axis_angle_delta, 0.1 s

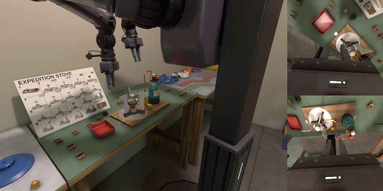R 458 -6 316, -28 -5 -96, 19 -98 0, 22. L 374 223 222, 0 0 -100, 72 -69 0, 33. Base. Camera -279 519 434, 74 -56 -36, -61 -79 -4

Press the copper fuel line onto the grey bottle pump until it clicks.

done
